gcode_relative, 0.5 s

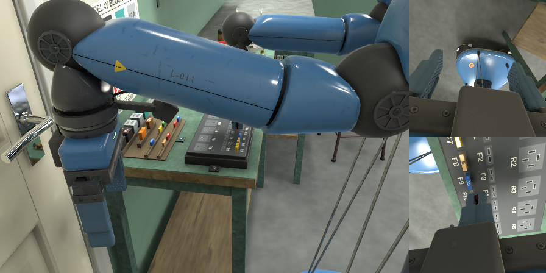R 333 -235 881, 1 0 -100, 97 -26 1, 4. L 558 172 988, 0 0 -100, 0 -100 0, 94. Base. Camera 438 538 1303, -2 -86 -51, -100 5 -4

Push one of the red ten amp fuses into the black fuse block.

T1 G91 G1 X-6.7 Y1.7 Z-3.2 A0.0 B0.0 C0.0 S0.0
